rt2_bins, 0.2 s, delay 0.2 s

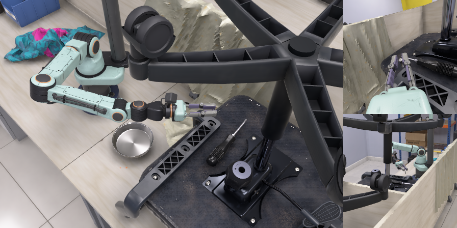R 309 402 1067, -6 100 -6, 100 7 0, 11. Camera 910 288 1828, -61 1 -79, 1 100 0

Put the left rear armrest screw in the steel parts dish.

0 115 113 129 112 130 128 235
